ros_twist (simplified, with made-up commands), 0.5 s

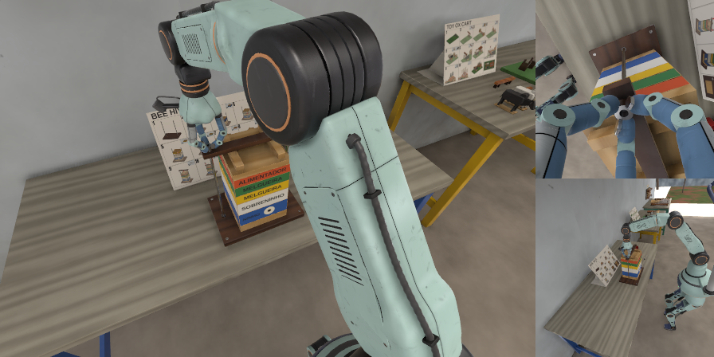R 562 17 1088, 0 -1 -100, 51 -86 1, 12, tips 0 -14 147, 12 6 146, -12 8 146. Base. Camera 40 167 1521, 57 -37 -74, -54 -84 0

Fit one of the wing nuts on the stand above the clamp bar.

twist: {linear: {x: 0.001, y: 0.001, z: 0.000}, angular: {x: 0.00, y: 0.00, z: -0.01}}
gripper: {position: 0.025}
thumb: {thumb_x: -0.002, thumb_y: -0.049, thumb_z: 0.016}
index: {index_x: 0.040, index_y: 0.030, index_z: 0.017}
middle: {middle_x: -0.029, middle_y: 0.038, middle_z: 0.012}
cmd_vel: {linear: {x: 0.000, y: 0.000}, angular: {z: 0.000}}
